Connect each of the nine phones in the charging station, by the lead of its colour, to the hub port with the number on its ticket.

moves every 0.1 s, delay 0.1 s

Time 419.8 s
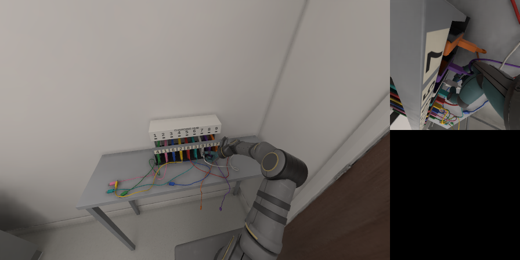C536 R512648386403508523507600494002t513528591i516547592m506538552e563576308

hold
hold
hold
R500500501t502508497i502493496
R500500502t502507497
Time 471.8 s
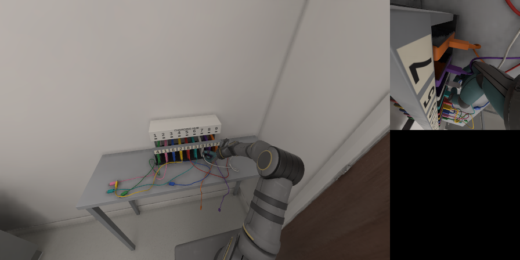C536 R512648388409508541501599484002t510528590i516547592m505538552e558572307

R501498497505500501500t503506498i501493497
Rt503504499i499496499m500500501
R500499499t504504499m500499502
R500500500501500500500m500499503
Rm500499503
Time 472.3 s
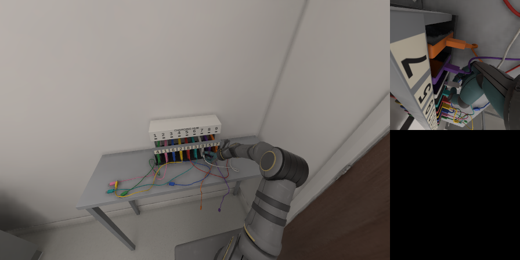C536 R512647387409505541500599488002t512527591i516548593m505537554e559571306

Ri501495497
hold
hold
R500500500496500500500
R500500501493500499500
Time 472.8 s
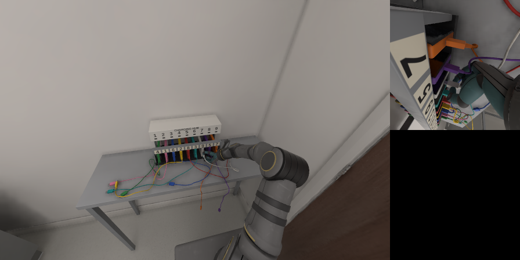C536 R512647387409505541500599489002t512527591i516548593m505537556e559571306

R500500501493500499500
hold
hold
hold
hold
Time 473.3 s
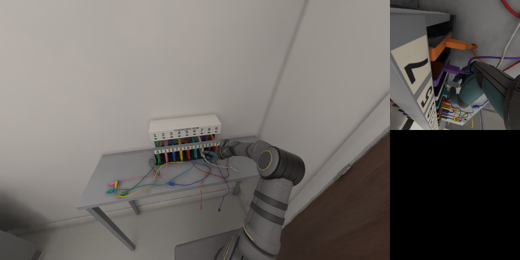C536 R512648387409509541501598482002t512527591i516548593m505537556e557571307

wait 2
R500499501
R500499502
R500500503
R499500503
R499500503
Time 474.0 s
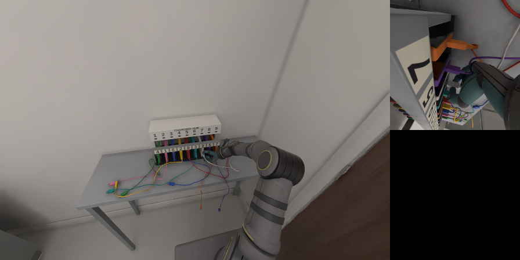C536 R512648388409509541501598482002t512527591i516548593m505537556e557572307

hold
hold
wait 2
R500500503t501508497i501492496
R499500504t502511495i502489493m500500499
R499500505t502512494i502488492m500501498
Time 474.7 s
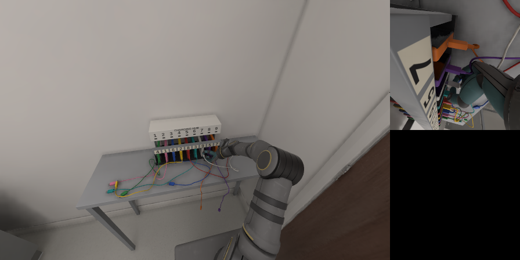C536 R512648388409509541501598482002t511528591i516548593m505537556e557572308

Rt503512495
R499499504m500501498
Ri502488493
hold
hold
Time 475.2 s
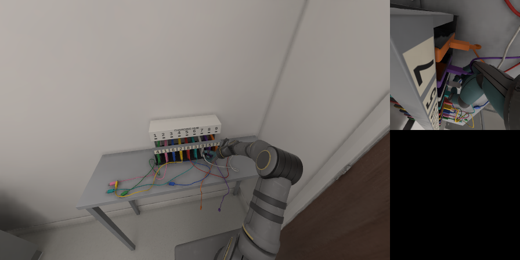C536 R512648389409509541501598482001t510529590i516548592m505538553e557572308

hold
hold
R499500505t505515492i503484489
R499500507t505517491i504482488
R499499508m500500499
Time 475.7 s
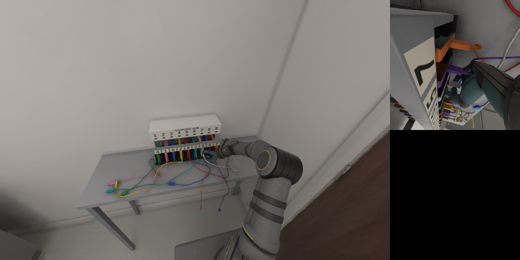C536 R511648389409509541501598482001t510529590i515548592m505538553e557573308

R499499509
Ri504482488
Rt507515493
hold
hold
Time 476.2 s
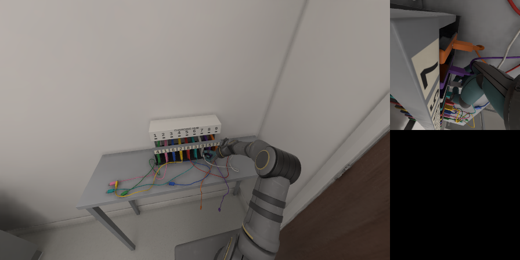C536 R511648390409509541501598481000t508530589i515548592m505538552e557573309

hold
R499498506504500500500t508516493i504481487
R499498507507500501500e507503498
R499497507509500501500e510503497
R499497507510500501500e510504497
R499496507510500501500
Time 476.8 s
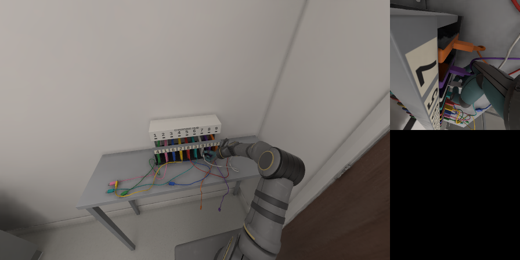C536 R511648390409504541500599490000t508531589i515548592m505538552e560574308

R499496507510500502500t508516491
hold
hold
hold
hold
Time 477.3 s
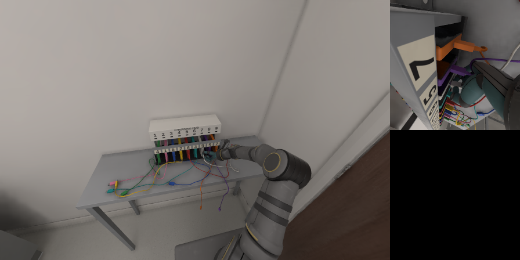C536 R511647390409499542498600498000t508532588i515549593m505538552e563574307

hold
R499497503t507512495i503483490
R500499501t507509497i502486493
R500499501500500500500t507506498i502488494
R500498501t506505498i501490495
Rt505504498i500491495
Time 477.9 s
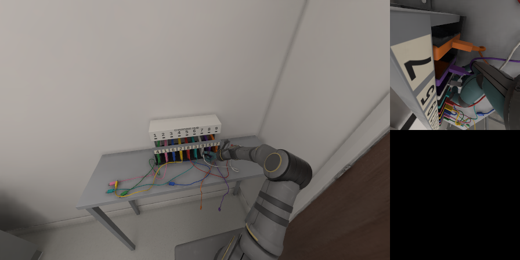C536 R511648389409499542498600497000t510531589i517549593m505538552e563574306

Rt504504499i499492496
Rt504504499i500493497
Rt504504499m500500501
Rt504504499i501494497m500500502
Rt503504499m500499502
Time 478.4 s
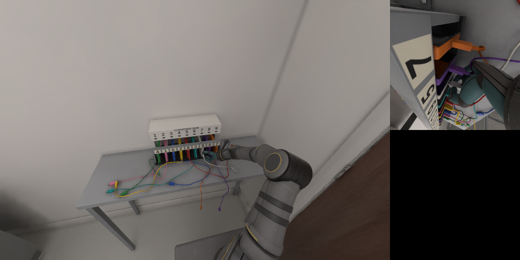C536 R511647389409499542498600498002t512529590i515549593m505538553e563574306

Rm500499502
hold
Rt502504499m500500502
hold
hold
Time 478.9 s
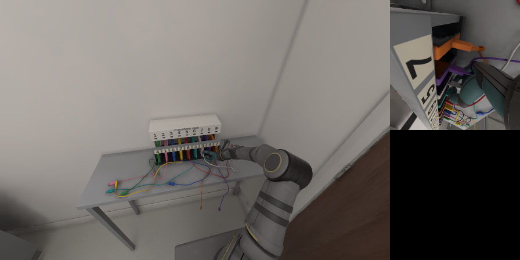C536 R511647389409499542498600498002t512528591i515549593m505537556e563574306

R500499502t501502499i500497499
R500499501t500501500i500499500m500500499
Rt500499500i500501500
R500499500t500498500i500502500
R500499499t500497500i500502499
R501499496
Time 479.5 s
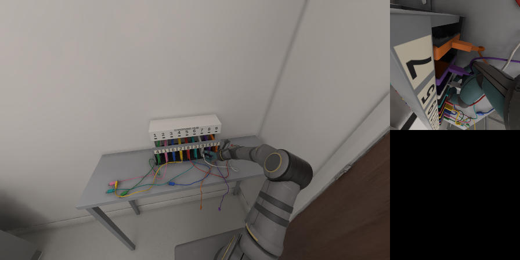C536 R512647389409499542498600498004t511527591i515551593m505537555e563574306

R501499493501500499500i500501500
R502499491t502501500i500502500m500500503
R502499489502500499500i500501499m500500505
R503499490t503501500m500500505
R502499493501500499500m500500504
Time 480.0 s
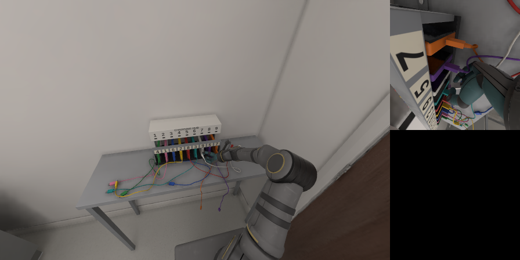C536 R512647386409499542499600500006t513526591i515553592m505537558e563572303

hold
Ri500499500m500500502
R500500500
hold
hold
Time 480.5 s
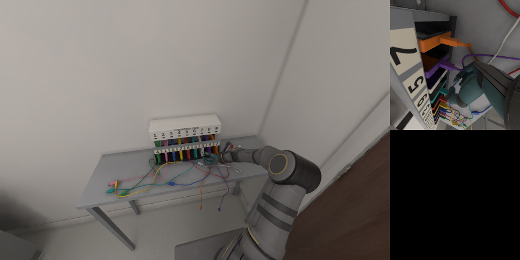C536 R513647384409500542500600500006t514526591i515553592m505537562e563571302

hold
hold
Rt500499500i500501500
R500498498t500497500i500503500
R501496496
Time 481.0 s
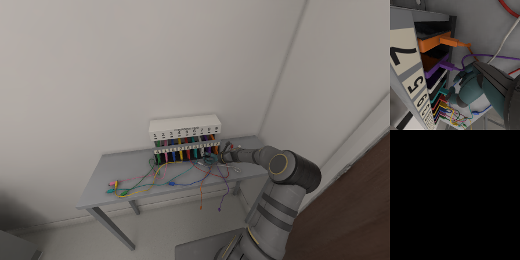C536 R513647384409500542500600500006t514526591i515553592m505537562e563571302

R501492492
R501488490
R500482488
R499476488
R497473489502498497500
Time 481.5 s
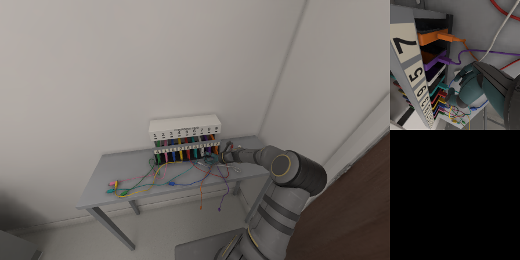C536 R513642380409500542500600500010t514523591i515555592m505537562e561566296

R495474491504495493500
R491481494509490486500
R488489497512486480500
R486496498515484474500
R485500498516483472500
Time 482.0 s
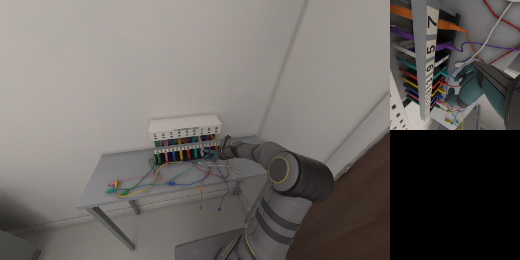C536 R509634377406513531517598512010t514523591i515555592m505537562e552559291

R484501498517483471500
R484501498517483470500
R484501498517483470500
R484501497517484469500
R484502497517484469500
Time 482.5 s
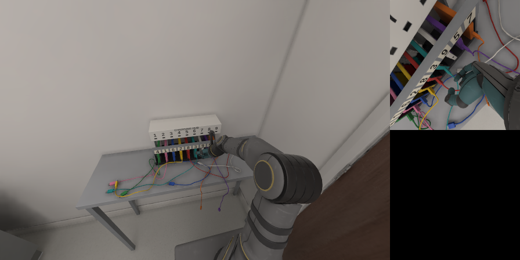C536 R503636375414549515550575544010t514523591i515555592m505537562e541555286

R484502496517485469500
R483502496517486470500
R483502495518486470500
R482503494518486470500
R482503493517487471500
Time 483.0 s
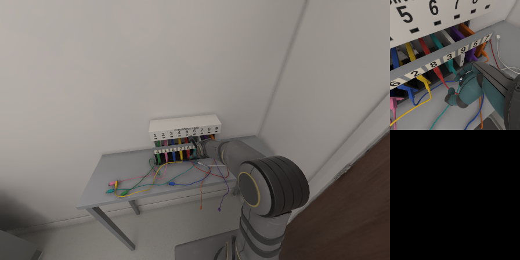C536 R496638373441579516562532571010t514523591i515555592m505537562e532553282

R485502494514490476500
R489500496511493482500
R494500499507496490500
hold
hold
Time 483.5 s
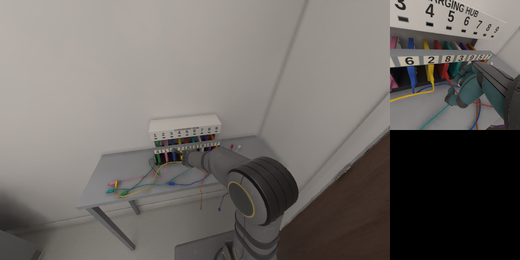C536 R492639371464590525557500582010t514523591i515555592m505537562e529553281

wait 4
R501499501
hold
hold
hold
R501500500 B499499500
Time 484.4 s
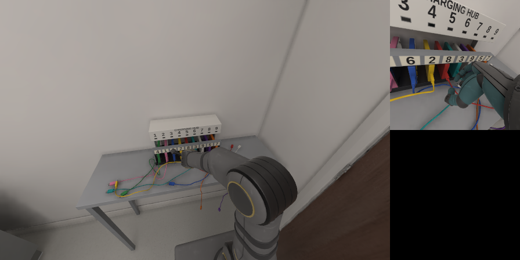C536 R492639371464590525557500582010t514523591i515555592m505537562e529553281

B495492500
B488479500
B480465501
R504499500 B474455501
B472453501
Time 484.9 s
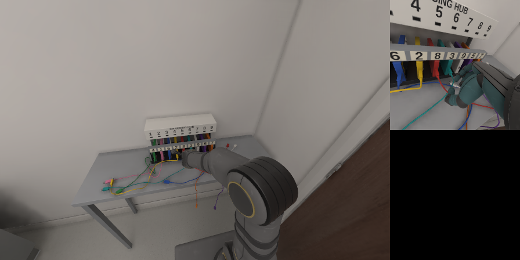C536 R492639371464590525557500582010t514523591i515555592m505537562e529553281

B475458500
B482470500
B491485500
hold
hold
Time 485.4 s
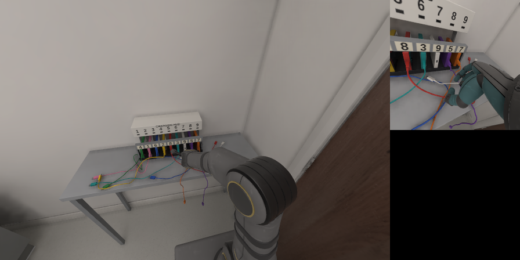C536 R492639371464590525557500582010t514523591i515555592m505537562e528553281

hold
hold
hold
hold
R499503508
R498507517
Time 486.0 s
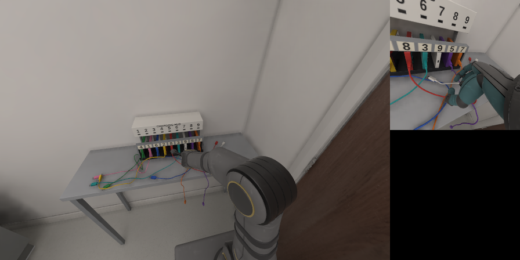C536 R492639371464590525557500582010t514523591i515555592m505537562e528553282

R496512528
R495514535
R495514534500501500500
R496511528
R498506516
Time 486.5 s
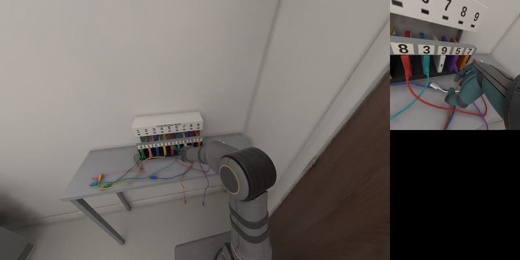C536 R490644383464590525558500582010t514523591i515555592m505537562e526559295

hold
R500500502
hold
hold
hold
R499505501
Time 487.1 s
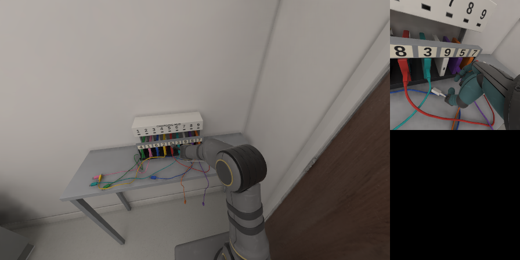C536 R489645386464590525558500582010t514523591i515555592m505537562e526560297

R496510503
R493517505
R492521506500501500500
R492524506
R492523505
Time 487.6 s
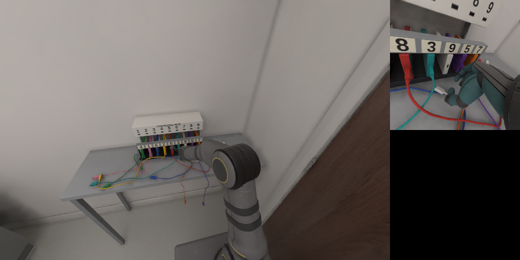C536 R487651388464590525558500581010t514523591i515555592m505537562e523563302

R495521504
R497517502
R500514501
R500511500
R500508500
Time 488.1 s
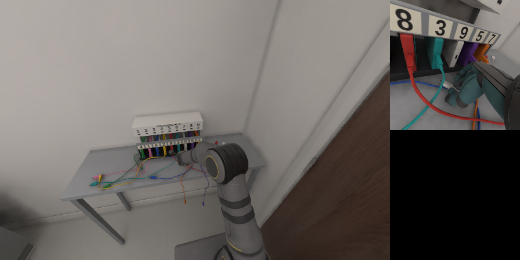C536 R485660389465590526559500581010t514523591i515555592m505537562e520567306

R500506500
hold
hold
R501500500i499501500
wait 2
R502500500
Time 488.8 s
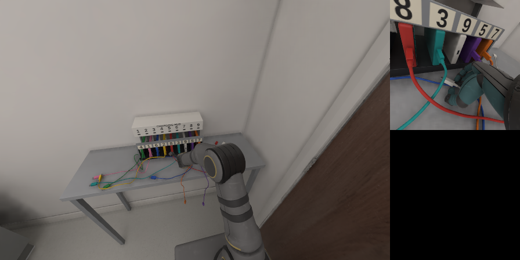C536 R485662389465590526559500581010t515523591i514556592m505537562e520568307

R503500499
hold
Rt500499500
hold
hold
Rt500505500i501495500
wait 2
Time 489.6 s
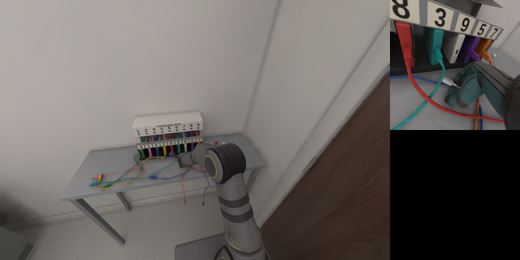C536 R485662389465590526559500581008t515524591i515554592m505537562e520567306

Ri500495500
Ri500495500
Rt500501500i500495500
Rt500502500i501495500
Rt500503500i501495500
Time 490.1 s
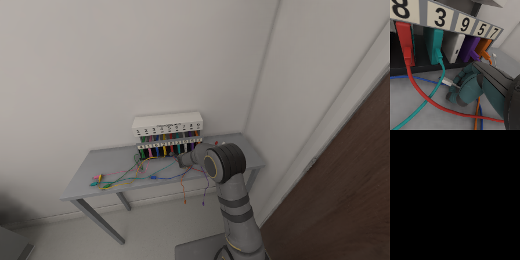C536 R485662389465590526559500581001t515528590i515547592m505537562e520567306

Rt500504500
Rt500499500i500499500
Rt500503499i500497498
Rt500505497i501494496m500500497
Rt500506497
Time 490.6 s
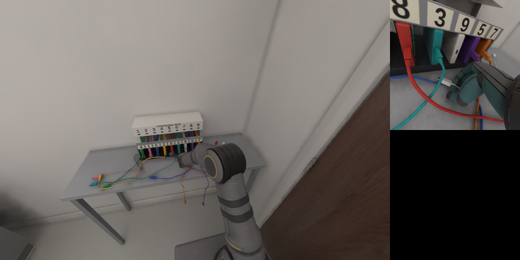C536 R485662389465590526559500581000t515529591i516544592m505537562e520567306

Rt500505498
Rt500503499i500497498m500500497
Rt500502500i500497499
Rt500502499m500500497
hold
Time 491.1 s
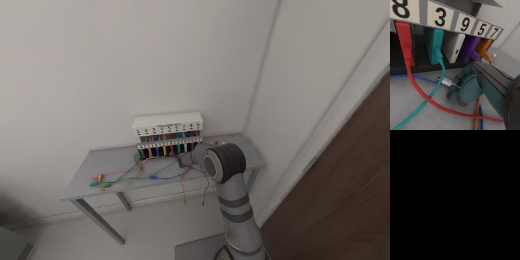C536 R485662389465590526559500581000t515530590i516544592m505537557e520567306

Rm500500499
hold
R501499500t501505498i501495497
R501497500t501506498m500500499
R503494499i501494497m500500498
R504491497
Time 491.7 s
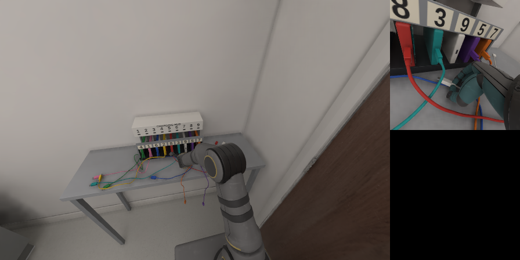C536 R485661389465590526559500581000t515530590i516543592m505537556e520567306

R506489496m500500498
R506488496
R506490497
hold
R502498499
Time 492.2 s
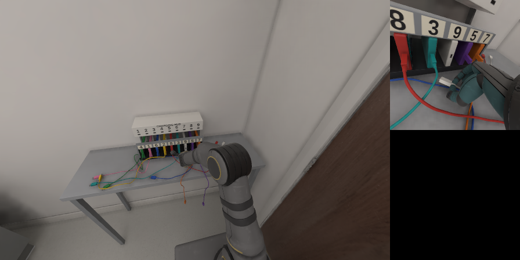C536 R488657387465590526559500581000t515530591i516543592m505537554e522564303

Rt500506497i501494496m500501499
hold
hold
R501499500498502503500
R502498499495505507500
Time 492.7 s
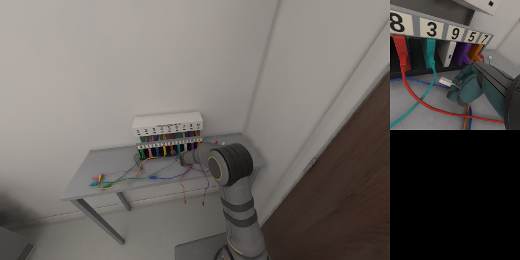C536 R488657387465590526559500581000t515530590i516543592m505538553e522564303

R504496499491509513500
R505495498487513517500
R506494498485515521500
R505494498484517523500
R503494500484517523500
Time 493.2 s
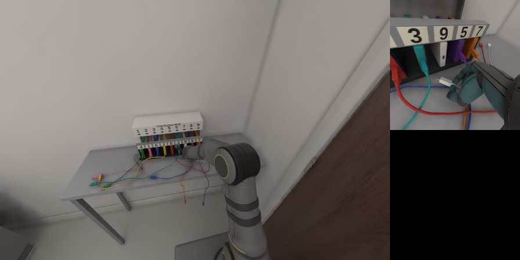C536 R489655386449584519568526568000t514530590i516543592m505538553e529563303

R502494501484518523500
R501493502484518523500e529508510
R500493501484518524500
R500493502485518523500
R499494502485517521500
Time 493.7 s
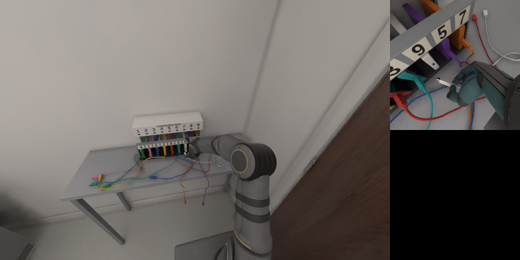C536 R488652386427566518567564538000t514530590i516543592m505538553e541566307

R499496503487515519500
R498497504488514517500
R498498505490513515500
R497498505491512514500
R498498504493510511500
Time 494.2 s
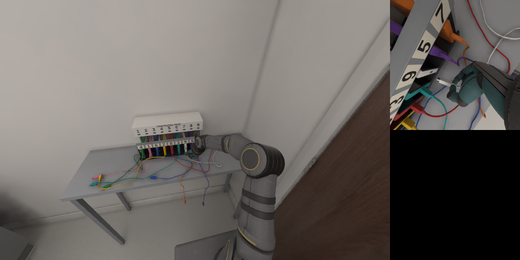C536 R487649388416548525552585510000t514530590i516543592m505538553e547570310

R498498502495507508500
R500499501497504504500
hold
hold
hold
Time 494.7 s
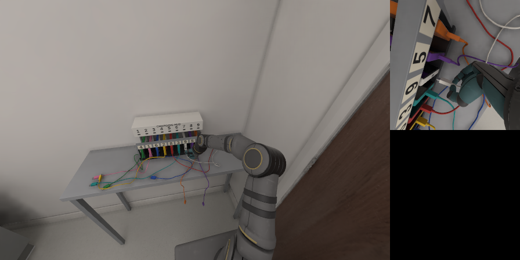C536 R487649389414542530544590501000t514530590i516543592m505538553e549571311

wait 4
R500499502498500501500
R500499503496499502500t501505498i501495497
R500499505495499502500t501504499i501496498m500500501
R500499505494499502500
R500499505494500502500m500499502
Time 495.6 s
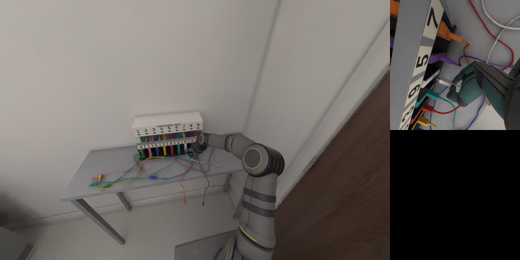C536 R486649390413542527542591496000t515530591i516543592m505538553e549574313

R500499504495500502500t500504499i500497498m500499502
Rm500499502
R501500501499500501500m500500502
Rt501503499
hold
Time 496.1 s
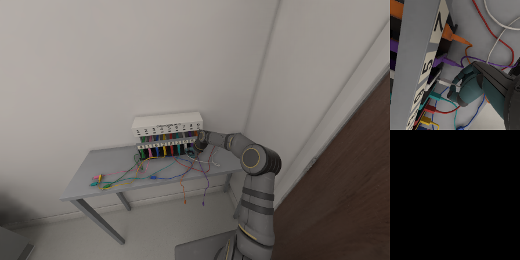C536 R487649391412541525540591492000t514530591i516544592m505537556e549576314

Rm500500501
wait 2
R500499501501501500500
R499499501502502500500
R499499501502503500500
hold
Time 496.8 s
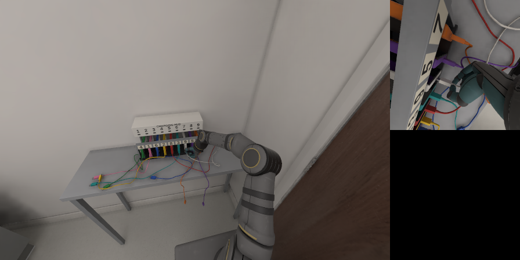C536 R486649391413541527540591493000t514530591i516544592m506537557e549575314

hold
hold
hold
hold
hold
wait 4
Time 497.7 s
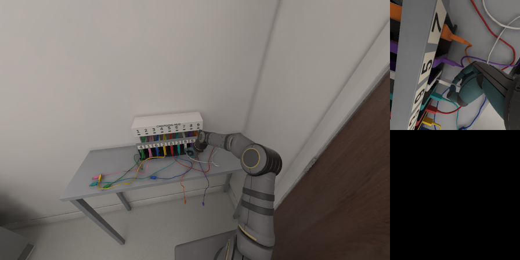C536 R486648392413541528540591493000t514530591i516544592m506537557e549575314

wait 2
R500499501
R500499502
hold
R500500503
R500500503
R500500504t501504498
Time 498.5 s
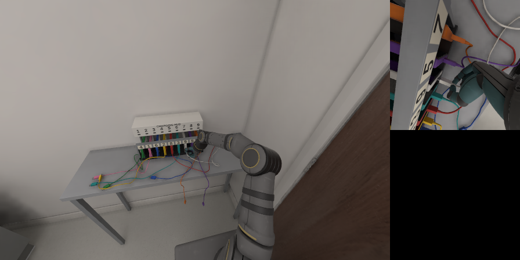C536 R486648392413541528540591493000t514530591i516544592m506537557e549575314

Ri501495497
Rm500500499
Rt501505498i501494497m500500498
hold
Rm500500498
Rm500501498
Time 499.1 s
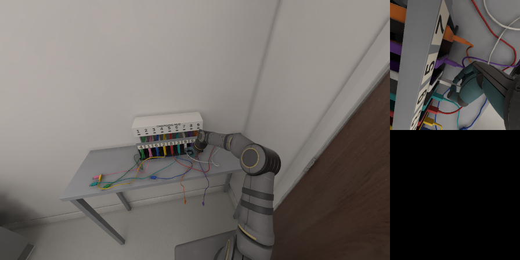C536 R486648393413541528540591493000t514531590i516544592m506537554e549575314

Ri501494496
hold
hold
R500500503t502507497i502492495
R499500505
R499500506
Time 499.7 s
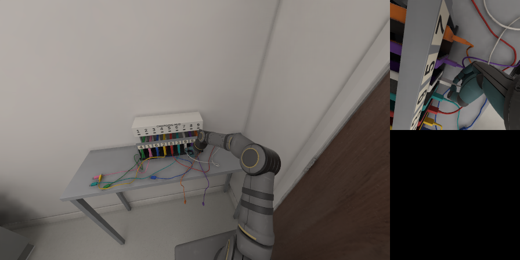C536 R486648393413541528540591493000t514531590i516544592m506538553e548575315

R499500506
R500500507
R500500508
hold
R499499507
